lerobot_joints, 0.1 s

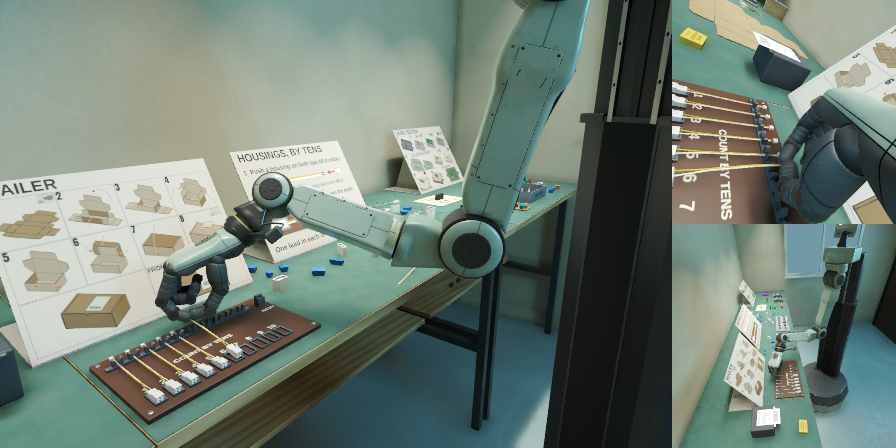R joints 19 6 101 31 -69 -31, 629 -55 807, 17 16 -97, 96 21 20, 0, tips 18 50 128, 25 62 130, 8 52 84, -13 49 74. Torso joints 624. Base. Camera 427 632 1157, -7 -96 -26, -100 8 -2
{"j1.pos": 19.1, "j2.pos": 6.5, "j3.pos": 100.8, "j4.pos": 30.9, "j5.pos": -68.7, "j6.pos": -31.2, "grip.pos": 0, "thumb_x.pos": 18.2, "thumb_y.pos": 50.0, "thumb_z.pos": 127.7, "index_x.pos": 25.2, "index_y.pos": 62.1, "index_z.pos": 130.2, "middle_x.pos": 7.9, "middle_y.pos": 52.1, "middle_z.pos": 83.5, "ring_x.pos": -13.3, "ring_y.pos": 49.0, "ring_z.pos": 74.2, "t1.pos": 623.5, "forward.pos": 0.0, "left.pos": 0.0, "turn_left.pos": 0.0}

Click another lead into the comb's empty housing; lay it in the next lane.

{"j1.pos": 18.5, "j2.pos": 5.8, "j3.pos": 101.0, "j4.pos": 29.8, "j5.pos": -67.1, "j6.pos": -30.3, "grip.pos": 0, "thumb_x.pos": 21.5, "thumb_y.pos": 52.3, "thumb_z.pos": 126.9, "index_x.pos": 25.8, "index_y.pos": 60.0, "index_z.pos": 128.9, "middle_x.pos": 7.8, "middle_y.pos": 52.2, "middle_z.pos": 83.7, "ring_x.pos": -13.3, "ring_y.pos": 49.0, "ring_z.pos": 74.3, "t1.pos": 623.5, "forward.pos": 0.0, "left.pos": 0.0, "turn_left.pos": 0.0}
